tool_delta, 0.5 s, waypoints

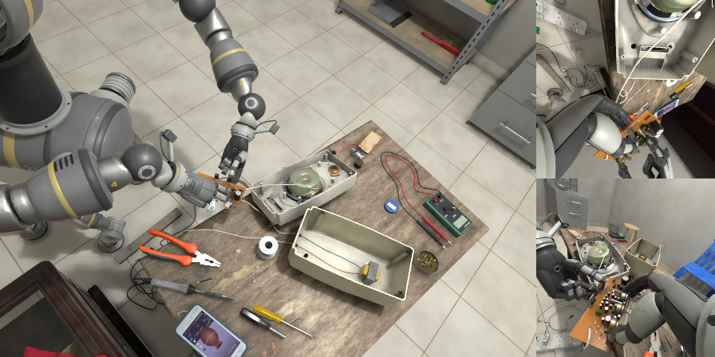R -52 719 397, 12 94 33, 94 -1 -33, 59, tips 12 5 105, 21 77 105, 5 76 106, -8 36 48, -18 34 43. L -3 735 443, -27 -18 -94, 7 -98 17, 20, tips 13 -23 105, 20 -55 105, 5 -55 105, -8 -34 50, -18 -33 45. Camera 853, 11 85 52, 99 -12 0

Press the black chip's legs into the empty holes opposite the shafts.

R500500500500500500485t503533494i498483499m500483497r500500500l500500500 L500500500500500500502t500501500i500499500m500499500r500500499l500500499
